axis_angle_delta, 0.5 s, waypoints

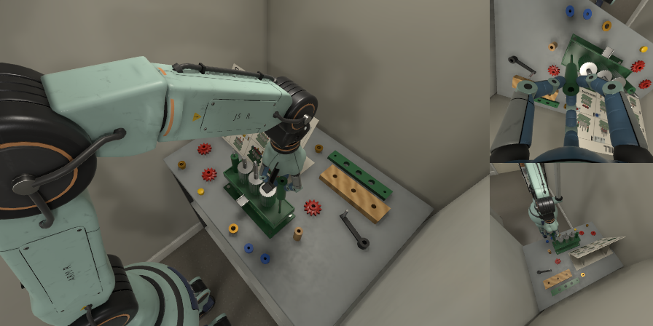R 439 -30 1116, 1 0 -100, 9 100 0, 19, tips 0 -19 145, 16 8 145, -14 8 145. Base. Camera 193 -245 1659, 32 48 -82, 77 -63 -7

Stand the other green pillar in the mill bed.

position: -0.1 0.0 -5.9; gripper: 0.5; thumb: 0.0 1.6 -0.8; index: -1.8 -1.2 -1.2; middle: 1.6 -1.1 -1.0
base: 0.0 0.0 0.0
